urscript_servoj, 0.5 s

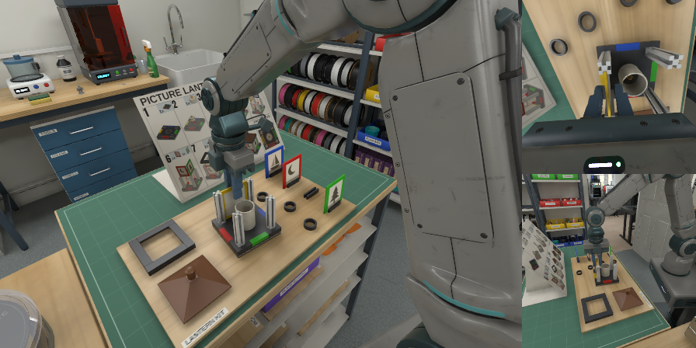R joints -6 20 7 106 -2 53 93, 523 91 106, 0 1 -100, -98 -19 -1, 19. Torso joints 434. Camera 50 236 492, 75 -34 -57, -43 -90 -2
servoj([-0.0965, 0.3556, 0.1159, 1.8547, -0.0432, 0.9276, 1.6148])
rq_move(211)
set_torso([0.434])

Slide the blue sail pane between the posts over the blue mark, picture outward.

servoj([-0.0798, 0.3263, 0.1112, 1.7798, -0.0345, 1.0333, 1.5828])
